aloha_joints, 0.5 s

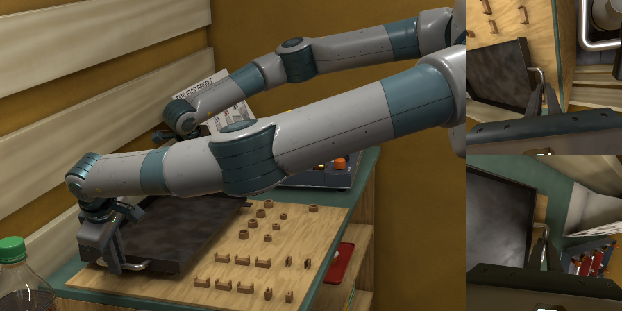R joints 81 11 -103 54 -109 97 51, 737 -217 917, -4 -52 -85, -7 -85 52, 12. L joints 77 36 -91 57 109 -63 10, 780 265 917, 11 -42 -90, 8 91 -41, 12. Torso joints 798. Base. Camera 191 1342 1528, 28 -91 -31, -96 -27 -6
[1.345, 0.622, -1.584, 0.989, 1.897, -1.098, 0.177, 0.09, 1.413, 0.187, -1.793, 0.951, -1.905, 1.700, 0.893, 0.09, 0.798, 0.000, 0.000, 0.000]

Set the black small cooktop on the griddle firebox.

[1.398, 0.653, -1.597, 1.057, 1.897, -1.119, 0.232, 0.00, 1.461, 0.216, -1.779, 1.023, -1.885, 1.750, 0.915, 0.00, 0.797, 0.000, 0.000, 0.000]
